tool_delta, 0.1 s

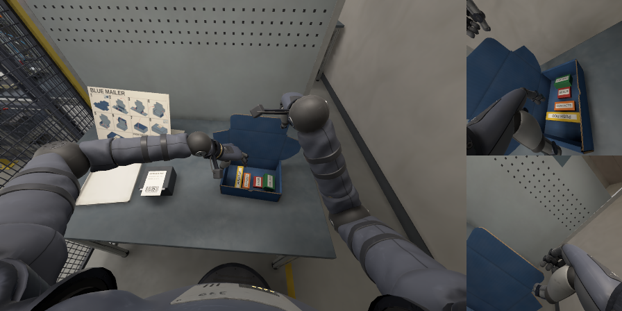R 165 348 438, 10 93 35, 12 -36 92, 35, tips 15 22 125, 21 72 126, 4 72 125, -12 73 121, -27 75 109. L -2 548 381, -2 99 10, -91 2 -41, 93, tips 15 7 124, 24 -101 126, 7 -101 125, -10 -40 66, -21 -39 60. Base. Head 4 51. Camera 680, 0 78 63, 100 0 0

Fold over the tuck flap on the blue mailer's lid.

R536515499499499503501t500500500i500500500m500499500r500500500l500501500 L496518499503499529500t500501500i500500500m500500500r500500500l500500500 B500500500
